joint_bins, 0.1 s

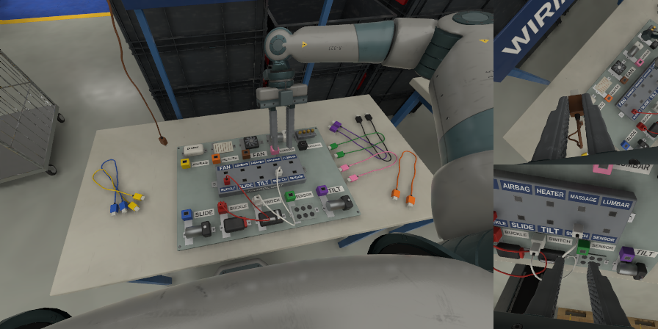R joints 90 38 -99 102 -64 95 63, 473 -190 168, -52 1 -85, 0 -100 -1, 33. L joints 134 25 -110 78 -54 80 8, 671 104 540, 23 -21 -95, -65 -76 0, 19. Torso joints 795. Base. Head -11 57. Camera 125 -14 644, 53 -10 -84, -19 -98 0

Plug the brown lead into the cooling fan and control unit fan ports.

128 127 128 128 129 128 128 71 132 127 127 135 130 130 138 0 128 128 128 128 128 128
